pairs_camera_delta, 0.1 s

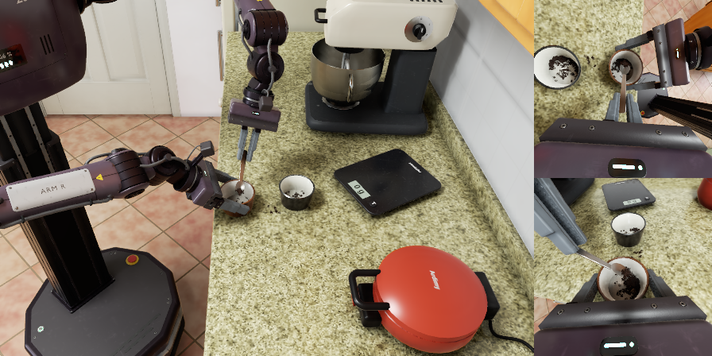R -67 39 1028, 74 31 60, 29 65 -70, 83. L -51 -54 1036, -23 91 35, -97 -17 -18, 11. Camera 762, 2 -74 -68

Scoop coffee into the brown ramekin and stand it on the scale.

R: position x=+0 y=+0 z=+0 rotation rx=+0.1 ry=+0.0 rz=-0.1 grip=-13 | L: position x=-2 y=+2 z=-8 rotation rx=+7.6 ry=-4.3 rz=+1.9 grip=-11
